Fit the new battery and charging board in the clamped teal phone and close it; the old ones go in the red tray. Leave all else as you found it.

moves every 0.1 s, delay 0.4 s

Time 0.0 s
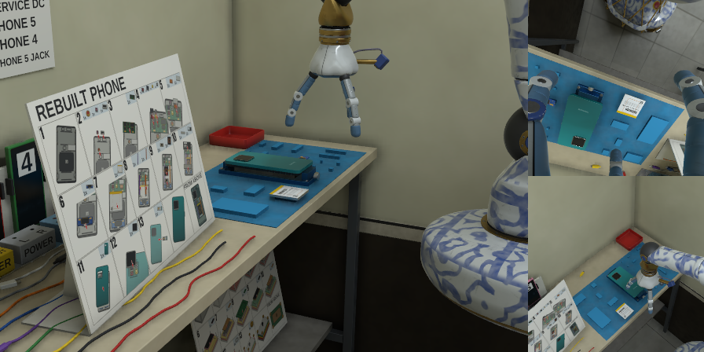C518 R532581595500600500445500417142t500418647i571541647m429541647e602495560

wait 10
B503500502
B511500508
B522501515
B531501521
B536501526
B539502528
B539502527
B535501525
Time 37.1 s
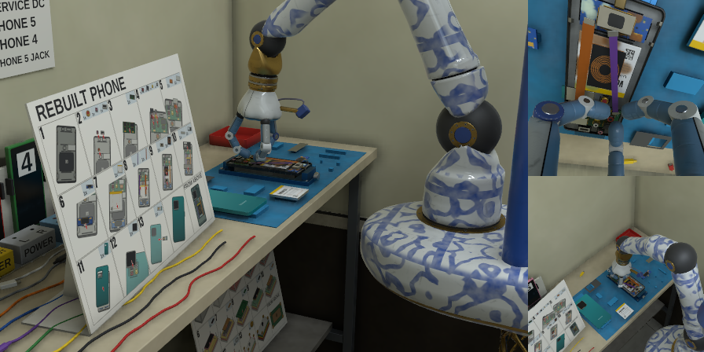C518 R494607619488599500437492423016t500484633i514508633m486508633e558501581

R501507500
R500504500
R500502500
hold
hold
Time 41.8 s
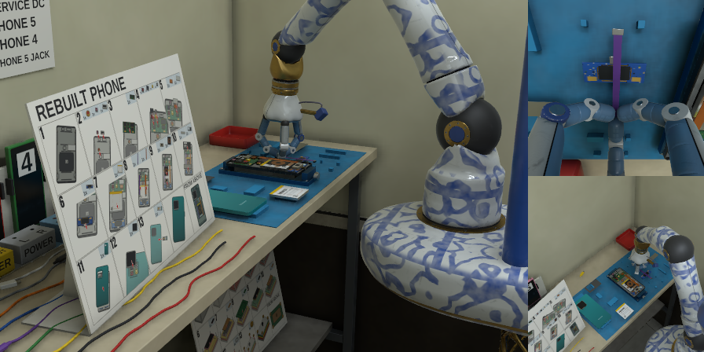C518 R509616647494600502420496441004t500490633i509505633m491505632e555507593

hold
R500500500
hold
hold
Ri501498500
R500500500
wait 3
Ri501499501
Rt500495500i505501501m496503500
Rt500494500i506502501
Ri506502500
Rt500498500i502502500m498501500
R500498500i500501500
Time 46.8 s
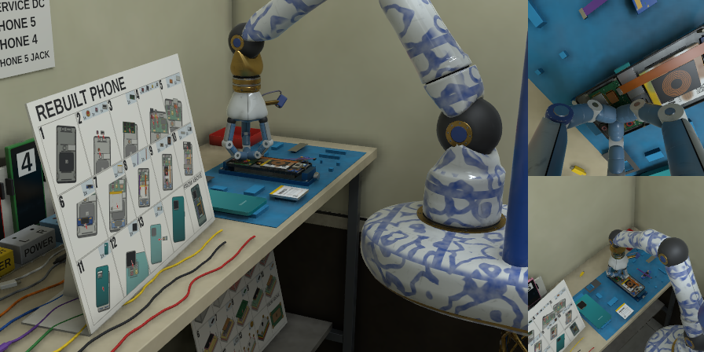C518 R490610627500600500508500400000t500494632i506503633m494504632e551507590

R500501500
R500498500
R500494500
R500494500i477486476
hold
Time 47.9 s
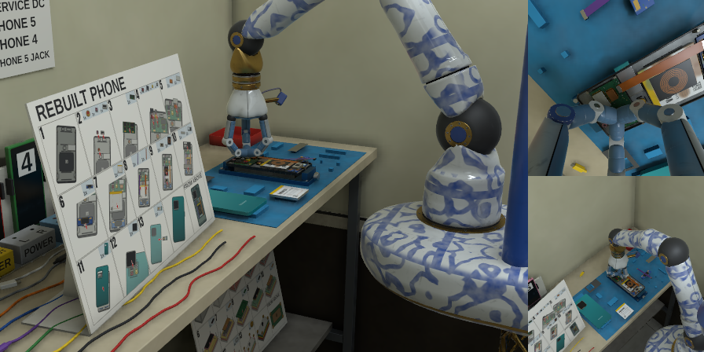C518 R490608627500600500508500400000t500495632i505504632m495504632e551507590

R504500502500518501500
R504500501500517501500m494504502
R504499502500517501500t500498500i503501501
R504499502500517501500
R504500501500517501500t500501500i500499500m500499500
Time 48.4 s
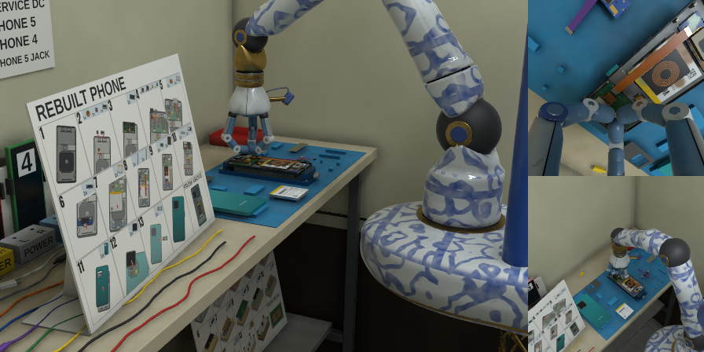C518 R492607628498600500483500401008t500487632i510506631m490506631e553506589

R504500501500518501500m500499500
R504500502500518502500
R504500502500517501500
R504500501500517501500
R504500502500517501500
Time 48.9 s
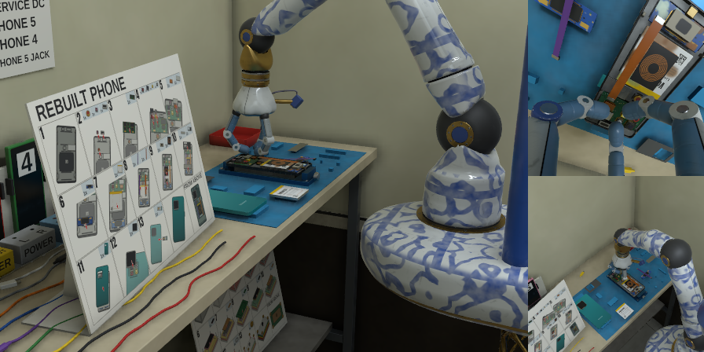C518 R494607628496600501453499412017t500483633i514508633m486508633e554505587

R504500502500517501500
R504500501500517501500
R504501501500517501500
R503501502500516501500
R502501501500510501500
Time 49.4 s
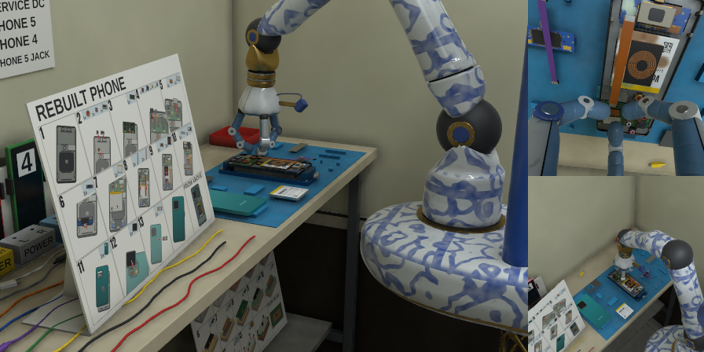C518 R496607630494600502427498432016t500484633i514508632m486508632e555504585

hold
hold
hold
R500503500
R500507500e495502499
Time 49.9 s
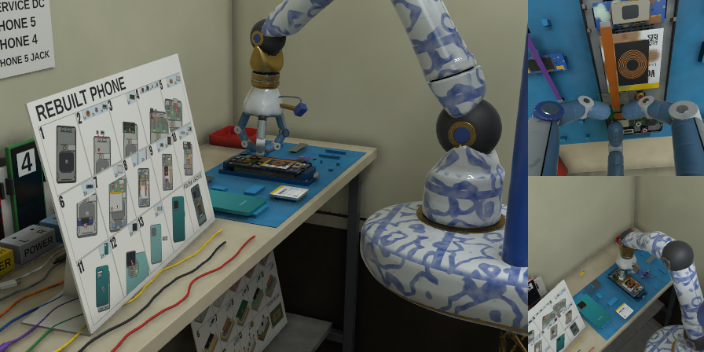C518 R498608630493600504412496452016t500484633i514508632m486508632e556503584

R500507500
R500504500
R500502499
hold
hold
hold
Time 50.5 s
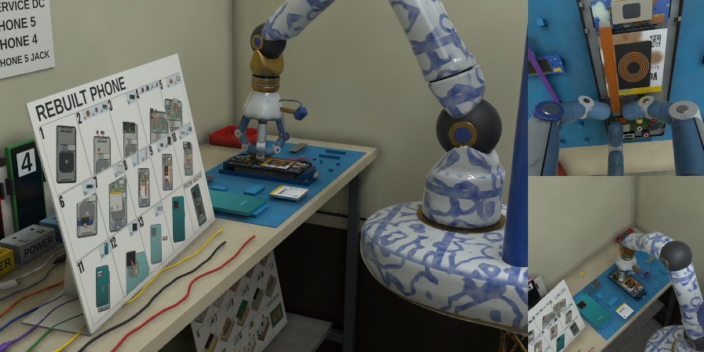C518 R497610630493600504412496452016t500484633i514508632m486508632e554503583

Rt500504500i496498500m504498500
Rt500502499i498499499m502499499
Rt500502500i499499500m502500500
Rt500501499i499499499m501500499
Rm502499499
Ri499500500m500499500
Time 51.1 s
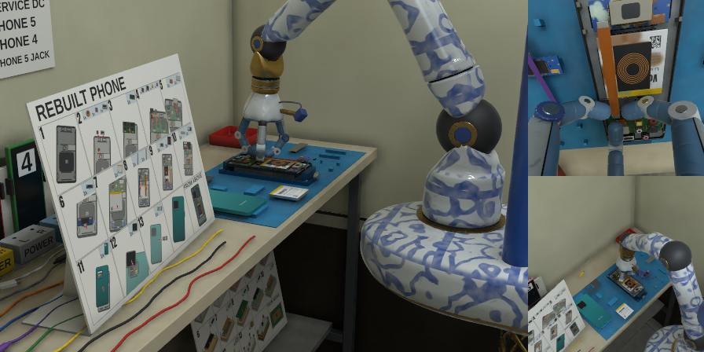C518 R497610630493600504412496452013t500486633i513507633m487507633e554503584

Ri499500500m501499500
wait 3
Ri499499500m501500500
hold
hold
Rt500501500
R499500501498500497500t500500501
R499500501496500493500t500501500i499499500m501499500
R499500501496500491500
R499500500496500492500
R499500500497500493500t500501500i500501500m499501501
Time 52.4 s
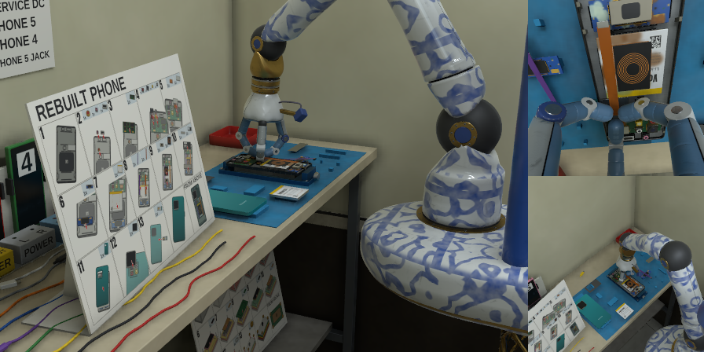C518 R497610630494600504412496452008t500488632i510506632m490506632e554503584

R500500500498500495500t500501500
R500500500499500497500m498501502
Rm498502502
hold
R500500500
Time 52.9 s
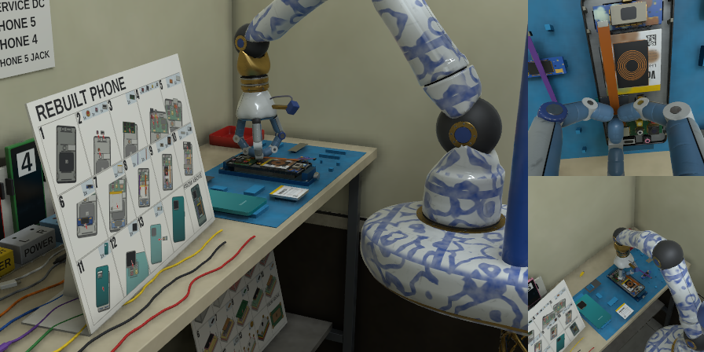C518 R497610630508600497412505452006t500488632i510506632m491505631e548508586

Rm498502502
R499501500499500499500
R499501500499500497500m498502502
R499501500499500496500m498502503
R500501500498500497500m497502503
R500501500498500497500
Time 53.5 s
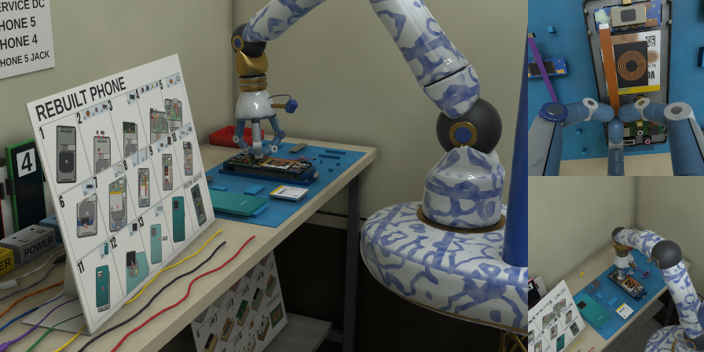C518 R497610630509600496412506452007t500489632i510506632m490505632e547509587

Rm497503503
R500501500501500501500
R501501500503500506500
R501501499505500510500m496503504
R501501499505500512500
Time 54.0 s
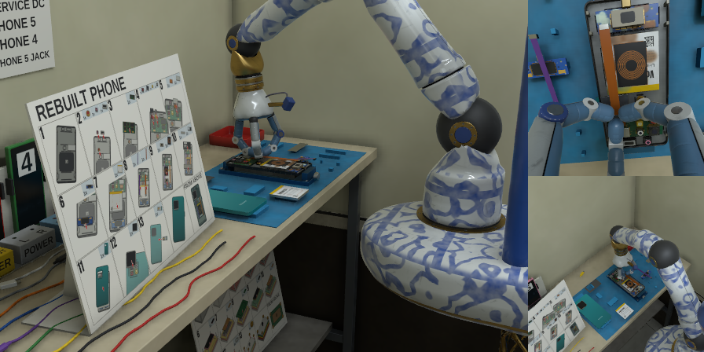C518 R497610630514599493413509452006t500489632i510506632m491505632e544511588

R501500499505500511500
R501500500503500507500
hold
hold
Rt500499500i501500500m496502501
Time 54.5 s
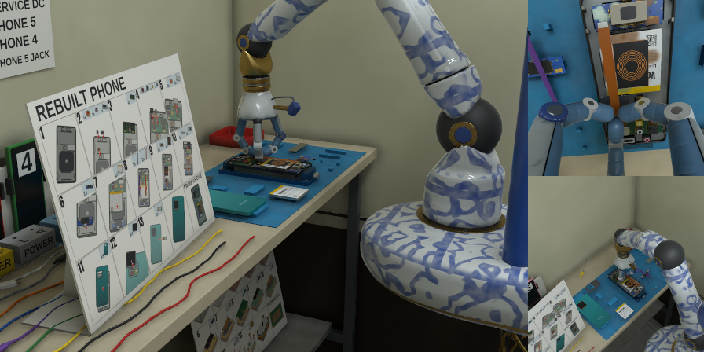C518 R497610630502600500412501452007t500489632i510506632m490505633e550506586

Rt500495500i504502500m493504501
Rm493504501
Rt500497500m493504501
hold
R501500499501498502500
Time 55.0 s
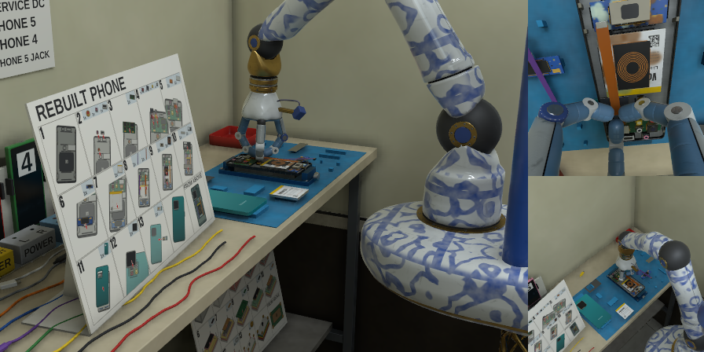C518 R497610630496600502412497452009t500488632i510506632m489507633e553504584

R503500498503495504500m498501500
R505499497504493506500m500500501
R506499497504493506500m502499500
R505498499502496505500m504498499
R502499499m504498499
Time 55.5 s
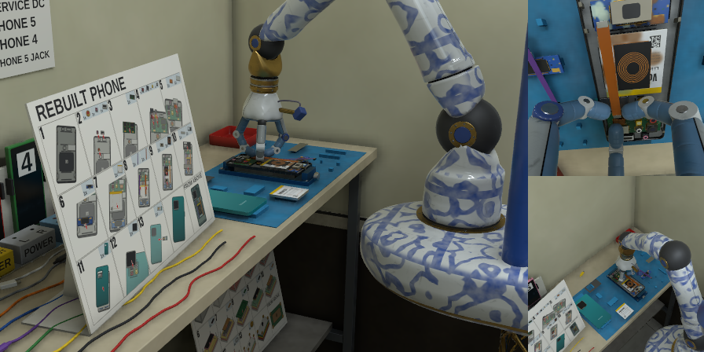C518 R498610630494600503413496451019t500484632i514508632m482510634e554504584

Rm503498499
hold
hold
R500497500
R499492500500499500500
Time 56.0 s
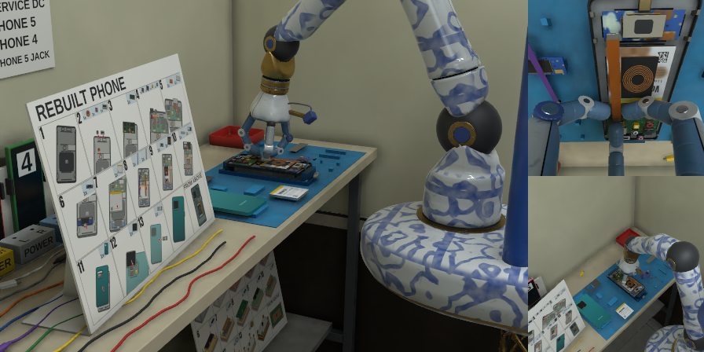C518 R499610629486599507418492444017t500484632i514508632m485509633e560501582

R499492500
hold
hold
R500503500500499500500
R500505500500498500500
R500505500
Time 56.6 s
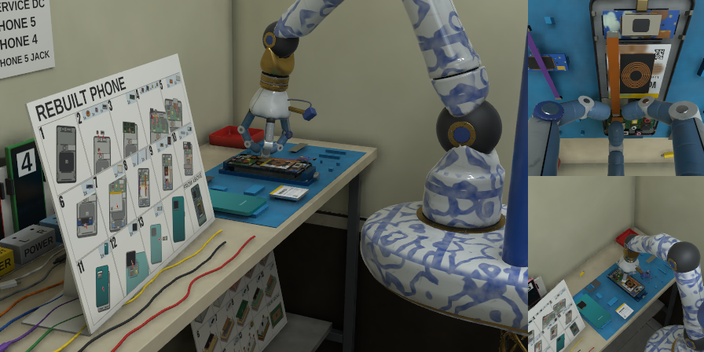C518 R499607629486599507418492443016t500484632i514508632m486508633e560500582

R500504500
hold
hold
R501500500
hold
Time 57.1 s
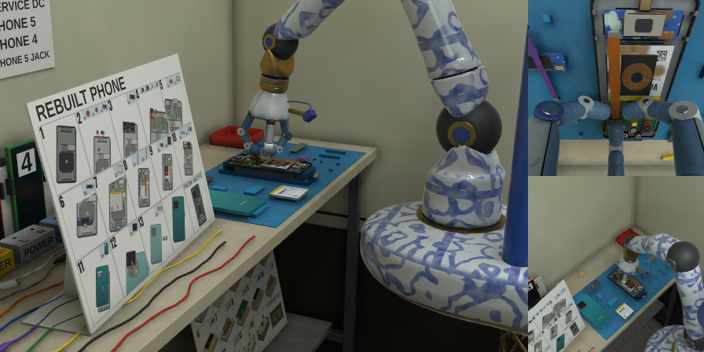C518 R499609629486599507419492441016t500484632i514508632m486508633e560501582

Rt500502500i498498500m503498500
Rt500504500i496497500m505497500
Rt500504500
Rt500499500i499500500m501500499
Rt500501499i498499498m502499498
Ri498499499
Rt500500501i499500500m500500501
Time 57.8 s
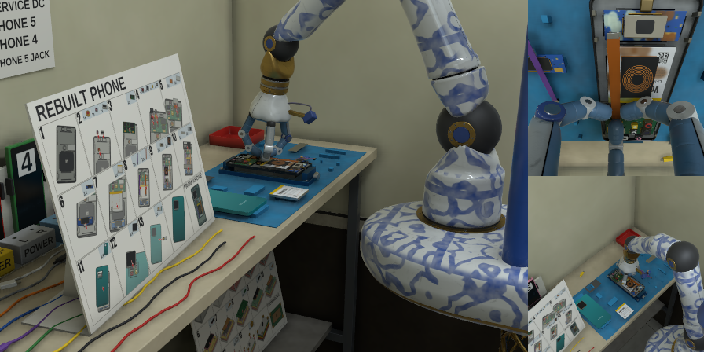C518 R499610629485599507419492442010t500486633i512507633m489506633e560501582

R500498500t500501500i499499500m501499500
R500495500
R500492500
R500491500i499499500
R500493500
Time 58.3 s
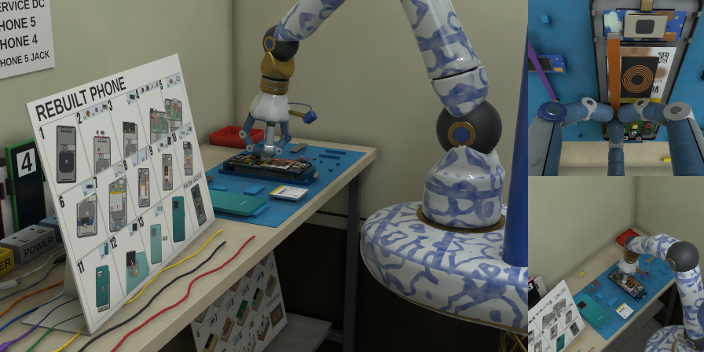C518 R499610629486599507419492442007t500487632i509506632m491505632e560501582

Rm501500500
Rt500501500
hold
R500499501
R503496505500500499500i499499500m501499500
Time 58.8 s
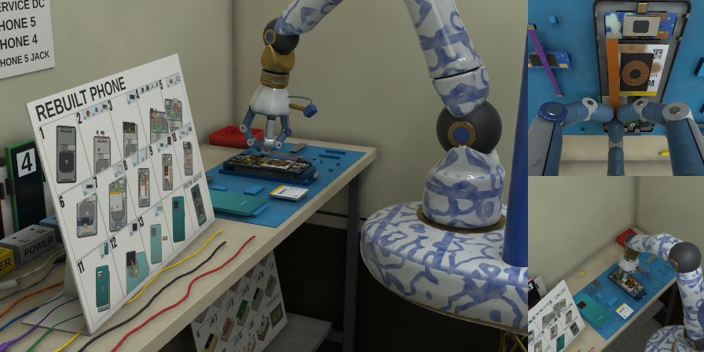C518 R499606629485599507419492442005t500488632i509505632m492505632e561500581

R507494512
R513495521500501499500i499499499
R518498529499501498500t500501500i498499499
R523503537499502497500
R526508541499502497500
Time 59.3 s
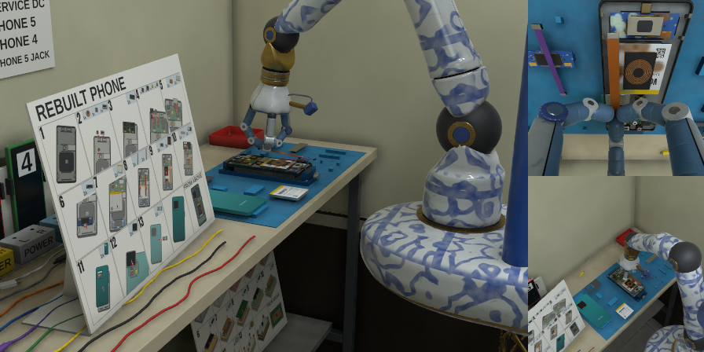C518 R500605630486599507419493441003t500489632i509505632m493504632e561500582

R524515539499502497500t500501499
R520520532
R513522521500501499500
R508520511
R503516504
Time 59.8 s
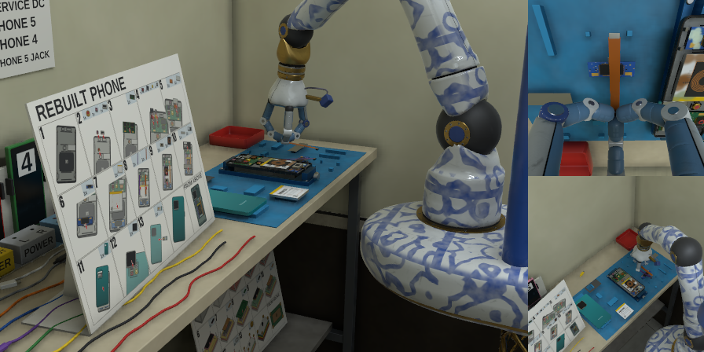C518 R512607648491599505417495444003t500489633i508504632m493504632e561502589

R501510501
hold
hold
hold
Rt500501500
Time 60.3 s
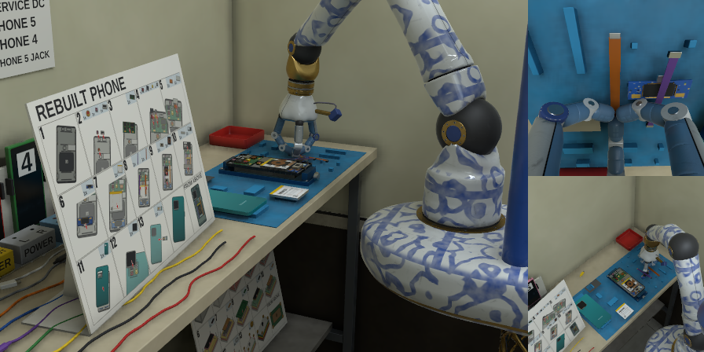C518 R517617656492600504417496445002t500489632i508505632m493504632e558507597

R500501500t500499500i502501500m497502500
Rt500494501i507504501m492505501
Rt500490501i510506501m489506501
Rt500490501i510505501m490506501
Ri506503500m491505501
Rt500498500i502501500m493504502
hold
R500499500m500500501
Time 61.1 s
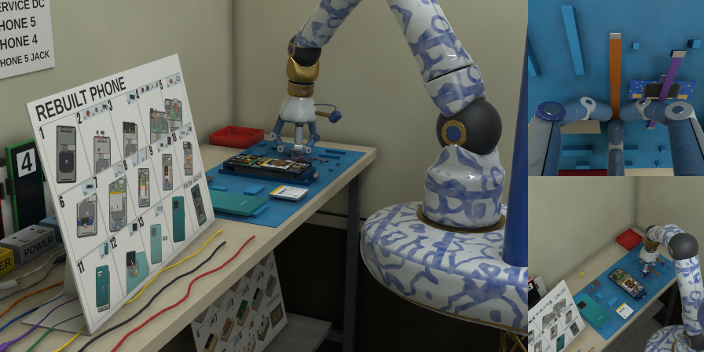C518 R517617656492600505417496445013t500484633i513507633m488507631e557507598

R499493499m502499500
R499486497500499499500
R497482489500495499500
R495482480499491499500m501499500
R492484471499488498500
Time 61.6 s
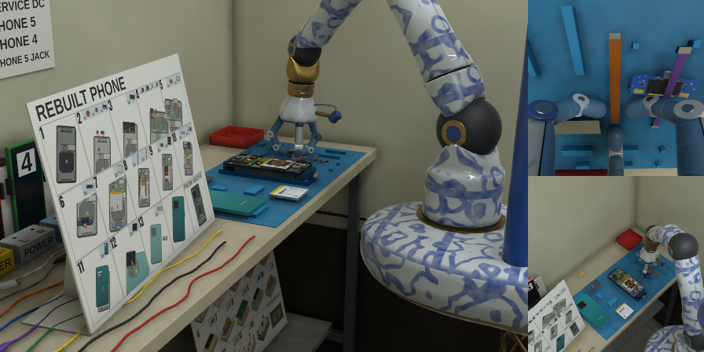C518 R517617656492600505417496445028t500479633i518510633m479512633e557507598

R490488464499485497500
R489492461499484497500
R491495461499484497500
R490497462499484498500
R490498464499485498500
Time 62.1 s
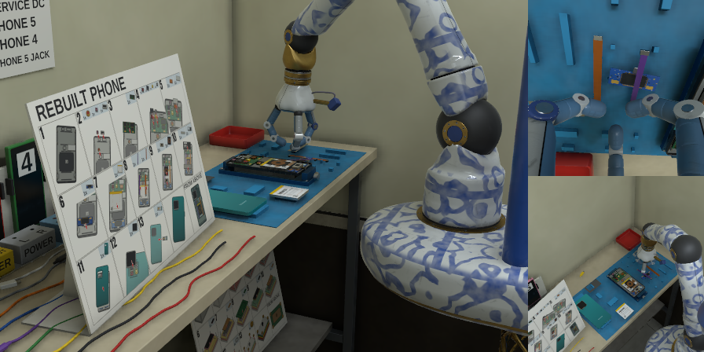C518 R515609648494600503424497436026t500479633i518510633m481511633e561503591

R492500468499487498500
R493502473499489498500
R495504481499492498500
R497504489499495499500
R498503495
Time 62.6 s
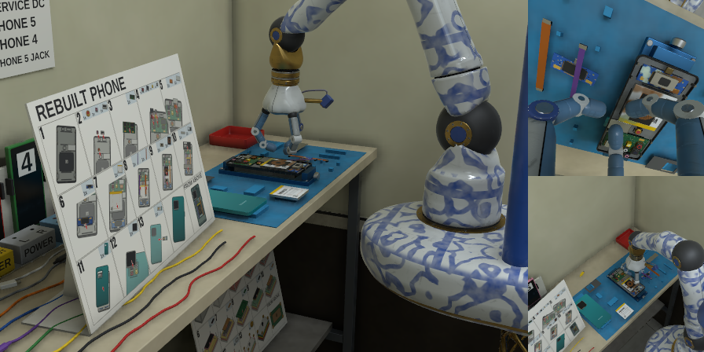C518 R509606627498600501446500416026t500479633i518510633m481510633e563500583

R499501498
hold
hold
Rt500497500i503502500m498502500
Rt500492500i507505500m493504500
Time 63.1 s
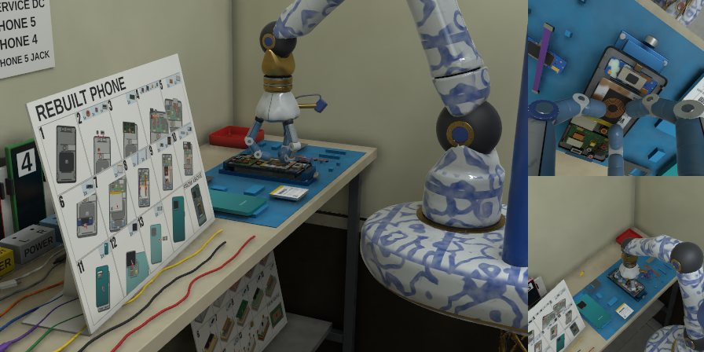C518 R506608618500600500457500410026t500479633i518510633m481510633e562499581

Rt500489501i510506501m490506501
hold
hold
hold
hold
R501503500
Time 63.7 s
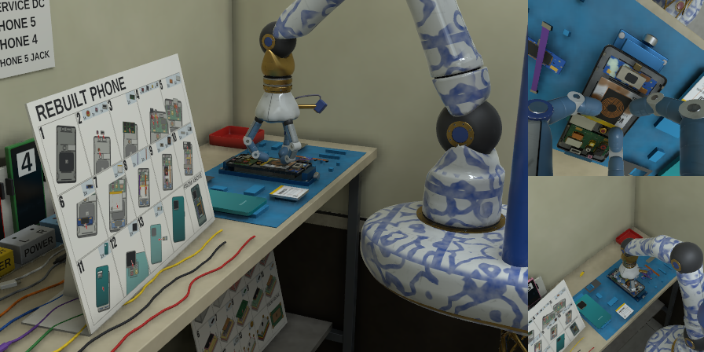C518 R506608618500600500457500410039t500472633i524514633m476514633e562499581

R501506500
R500506500
R500504500
R500503500
hold
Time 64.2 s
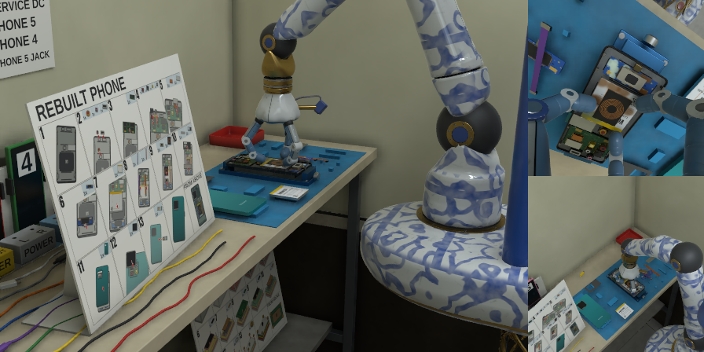C518 R506609618500600500457500410049t500467634i528516634m472516634e562500581

hold
Rt500505499i496497499m504497499
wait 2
Ri495498500m504498500
Rt500503500i500501500m504498500
Rt500503500i498499500m502500500
Rt500506498i494497497m506497497
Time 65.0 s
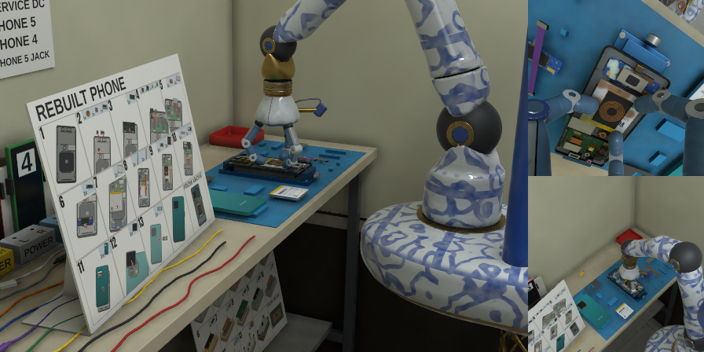C518 R506610618500600500457500410044t500471633i526515633m474515633e562500582

Rt500508497i489494495m510495495
Rt500509496i488493494m511493494
hold
R501502499499500501500
R501501500497500501500
R500501500495500502500
R500501500495500502500
R500500499495500502500
R500501499495500502500
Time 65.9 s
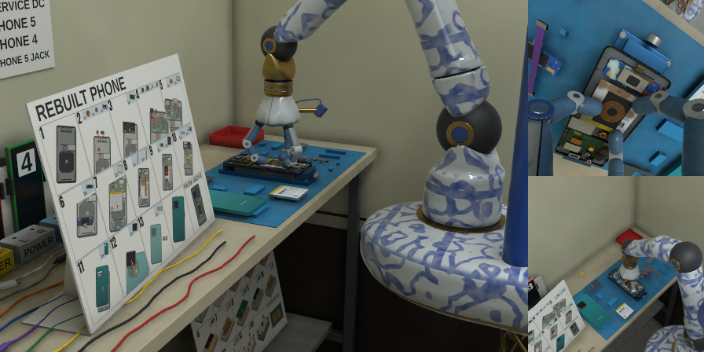C518 R506610618499600499457499410040t500474633i525514633m475514633e562500582

R500501500496500502500
R500501500497500501500
hold
hold
R500500500500500500500
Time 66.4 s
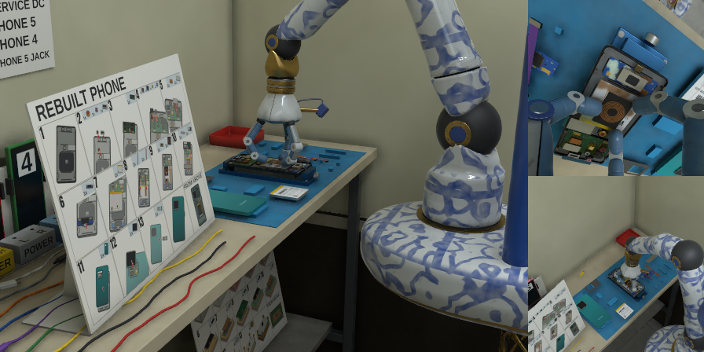C518 R506610618495599491457490410040t500474632i525515633m475514633e562500584

hold
hold
hold
R500500500
hold
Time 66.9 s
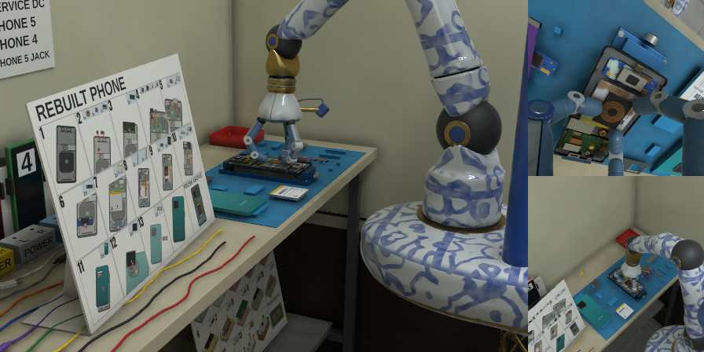C518 R506609618495599490457489410040t500474632i525515633m475514633e563500585

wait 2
Rm512494494
Rt500504498i494496497m506497497
Rt500499500i500500501m500499500
Ri501501500m499500500
Rt500498500i502501500m498501500
Rt500497500i503502500m497502500
Rt500495500i504502501m496502501
Rt500495501i502501501m498502501
Rt500496501
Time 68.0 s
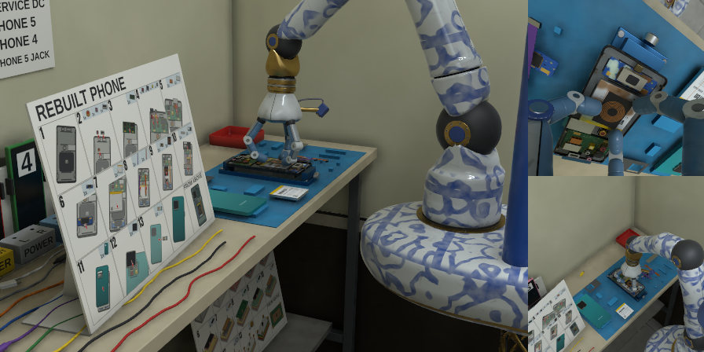C518 R506609618495599490457488410040t500474632i525515633m475514633e563500585

Rt500497501
Rt500497501
R500499500500502500500
R500497500500506500500
R500497500501510499500t500499501
R500497501502513498500t500500501
